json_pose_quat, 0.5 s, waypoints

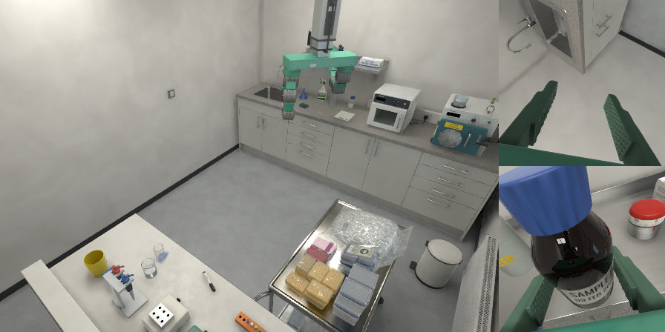R 667 -547 629, 54 -72 -43, -80 -60 0, 69. L 407 168 413, 85 7 -53, -36 80 -48, 64. Base. Camera -2282 1088 1437, 80 -17 -57, -21 -98 -1
{"right": {"position": [0.667, -0.547, 0.629], "rotation": [0.240, 0.756, -0.376, 0.478], "gripper": 0.069}, "left": {"position": [0.407, 0.168, 0.413], "rotation": [0.468, -0.294, 0.824, -0.127], "gripper": 0.064}, "base": [0.000, 0.000, 0.000]}

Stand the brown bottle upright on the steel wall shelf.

{"right": {"position": [0.707, -0.597, 0.609], "rotation": [0.229, 0.765, -0.359, 0.484], "gripper": 0.059}}
